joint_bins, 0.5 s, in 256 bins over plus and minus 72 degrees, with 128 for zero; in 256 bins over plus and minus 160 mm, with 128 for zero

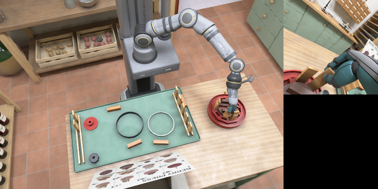R joints -74 56 -50 72 -4 46 81, 544 315 140, 17 1 -99, 86 -49 14, 5, tips 13 31 103, 19 50 107, 4 48 104. Torso joints 586. Base. Camera 943 -174 1128, -51 8 -85, 23 97 -5

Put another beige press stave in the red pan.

126 127 127 132 126 123 127 0 128 128 128 128 128 128 128 128 128 128 128 128 128
